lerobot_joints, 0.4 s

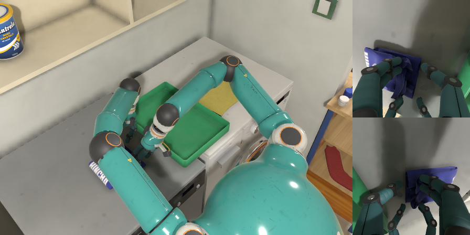R joints 130 50 -81 115 85 -68 7, 474 52 38, 28 31 -91, -7 95 30, 35, tips 0 -27 146, 12 26 147, -12 25 147. L joints 141 33 -105 66 -69 94 -31, 585 57 38, 0 31 -95, 3 -95 -31, 40, tips 0 29 146, 12 -28 147, -12 -28 147. Torso joints 335. Base. Camera -124 480 1003, 49 -49 -72, -72 -70 -1
{"right_j1.pos": 130.1, "right_j2.pos": 49.5, "right_j3.pos": -80.6, "right_j4.pos": 115.2, "right_j5.pos": 85.2, "right_j6.pos": -68.0, "right_j7.pos": 6.5, "right_grip.pos": 28, "right_thumb_x.pos": 0.0, "right_thumb_y.pos": -27.0, "right_thumb_z.pos": 146.0, "right_index_x.pos": 11.5, "right_index_y.pos": 25.7, "right_index_z.pos": 147.0, "right_middle_x.pos": -11.5, "right_middle_y.pos": 25.4, "right_middle_z.pos": 146.7, "left_j1.pos": 141.3, "left_j2.pos": 32.7, "left_j3.pos": -104.6, "left_j4.pos": 66.4, "left_j5.pos": -69.1, "left_j6.pos": 93.5, "left_j7.pos": -31.2, "left_grip.pos": 32, "left_thumb_x.pos": 0.0, "left_thumb_y.pos": 29.4, "left_thumb_z.pos": 145.6, "left_index_x.pos": 11.5, "left_index_y.pos": -28.2, "left_index_z.pos": 146.9, "left_middle_x.pos": -11.5, "left_middle_y.pos": -27.8, "left_middle_z.pos": 146.6, "t1.pos": 335.2, "forward.pos": 0.0, "left.pos": 0.0, "turn_left.pos": 0.0}

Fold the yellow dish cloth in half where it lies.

{"right_j1.pos": 131.4, "right_j2.pos": 48.6, "right_j3.pos": -81.3, "right_j4.pos": 114.3, "right_j5.pos": 86.2, "right_j6.pos": -69.6, "right_j7.pos": 6.4, "right_grip.pos": 32, "right_thumb_x.pos": 0.0, "right_thumb_y.pos": -29.6, "right_thumb_z.pos": 145.9, "right_index_x.pos": 11.5, "right_index_y.pos": 28.3, "right_index_z.pos": 146.9, "right_middle_x.pos": -11.5, "right_middle_y.pos": 28.3, "right_middle_z.pos": 146.7, "left_j1.pos": 141.2, "left_j2.pos": 34.0, "left_j3.pos": -103.8, "left_j4.pos": 67.3, "left_j5.pos": -68.6, "left_j6.pos": 92.5, "left_j7.pos": -31.3, "left_grip.pos": 36, "left_thumb_x.pos": 0.0, "left_thumb_y.pos": 31.8, "left_thumb_z.pos": 145.6, "left_index_x.pos": 11.5, "left_index_y.pos": -30.6, "left_index_z.pos": 146.9, "left_middle_x.pos": -11.5, "left_middle_y.pos": -30.4, "left_middle_z.pos": 146.6, "t1.pos": 334.8, "forward.pos": 0.0, "left.pos": 0.1, "turn_left.pos": 0.0}
